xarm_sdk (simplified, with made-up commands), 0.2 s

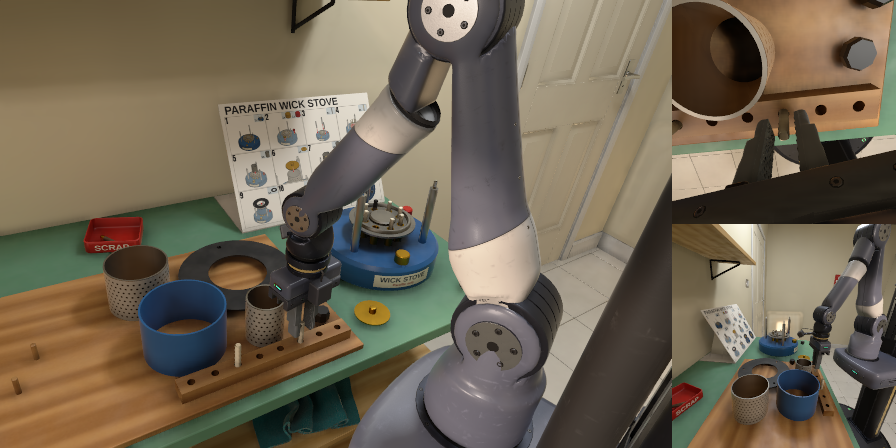R 356 39 70, 0 0 -100, -12 -99 0, 22. Base. Camera -44 524 650, 51 -69 -51, -77 -64 10
arm.set_servo_cartesian([356.3, 39.1, 70.2, -179.9, -0.1, -6.8])
arm.set_gripper_position(167)
base.move(0.0, 0.0, 0.0)

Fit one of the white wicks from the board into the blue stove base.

arm.set_servo_cartesian([356.7, 39.5, 70.8, -179.9, -0.2, -6.8])
arm.set_gripper_position(128)
